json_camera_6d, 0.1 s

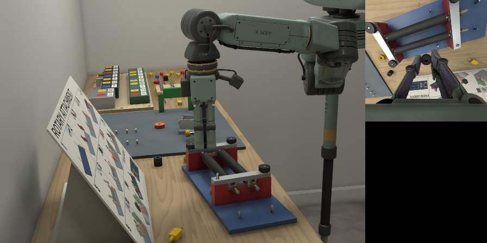R 50 37 1109, 5 95 30, -3 30 -95, 23. Base. Camera 483, -5 -96 -29
{"arm": {"position": [0.050, 0.037, 1.109], "rotation": [0.998, -0.038, -0.048, -0.035, 0.300, -0.953], "gripper": 0.023}, "base": [0.000, 0.000, 0.000]}

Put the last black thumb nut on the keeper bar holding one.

{"arm": {"position": [0.059, 0.048, 1.068], "rotation": [0.990, -0.080, 0.112, 0.130, 0.280, -0.951], "gripper": 0.017}, "base": [0.000, 0.000, 0.000]}
